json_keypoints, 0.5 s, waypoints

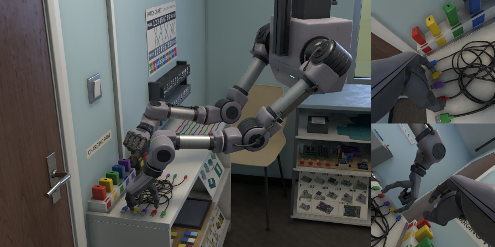R 667 32 136, 53 56 -64, 8 72 69, 6, tips 21 28 125, 22 65 125, 5 34 76, -11 32 67, -26 33 61. L 659 165 23, -15 4 -99, -95 28 15, 47, tips 15 -4 123, 24 -88 124, 5 -44 75, -11 -40 67, -27 -37 60. Base. Camera 841 1479 785, -23 -91 -34, -97 25 -3
{"right": {"points": [603.9, -35.1, 212.6, 666.3, 22.0, 126.5, 668.3, 41.1, 144.7], "thumb": [20.6, 27.9, 124.6], "index": [22.0, 64.8, 125.3], "middle": [5.0, 33.9, 76.3], "ring": [-10.6, 32.3, 67.1], "little": [-26.0, 32.7, 60.7]}, "left": {"points": [677.0, 160.9, 141.3, 627.8, 174.6, 27.7, 691.0, 155.9, 17.6], "thumb": [15.2, -4.3, 123.3], "index": [24.3, -88.2, 124.4], "middle": [5.0, -43.9, 74.6], "ring": [-11.3, -39.9, 66.6], "little": [-27.0, -37.2, 59.7]}, "base": [0.0, 0.0, 0.000]}

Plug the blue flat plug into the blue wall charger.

{"right": {"points": [603.9, -35.1, 212.7, 666.4, 21.9, 126.5, 668.4, 41.1, 144.8], "thumb": [20.7, 27.8, 124.6], "index": [22.4, 64.7, 125.3], "middle": [5.0, 33.7, 76.7], "ring": [-10.1, 31.7, 67.9], "little": [-26.3, 32.7, 60.8]}, "left": {"points": [659.3, 169.5, 141.4, 610.2, 183.1, 27.8, 673.0, 164.5, 17.7], "thumb": [15.4, -4.7, 122.8], "index": [24.3, -88.7, 125.0], "middle": [5.0, -43.9, 74.9], "ring": [-11.6, -39.2, 66.1], "little": [-27.0, -37.7, 59.2]}, "base": [-0.2, 0.1, 0.000]}
